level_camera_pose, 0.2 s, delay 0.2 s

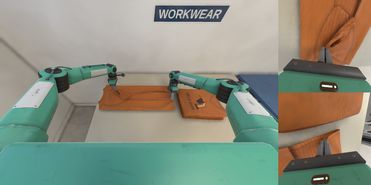R 290 695 460, -1 86 -52, -1 -52 -86, 3. L -224 679 553, 1 98 -21, -1 -21 -98, 3. Base. Head 0 53. Camera 735, 0 80 60, 100 0 0
R573674365499586448499448414003 L444670388501598479499479402003 B500500500 E500500

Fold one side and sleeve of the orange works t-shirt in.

R572676366500585447500447415004 L444674390501598480499480402005
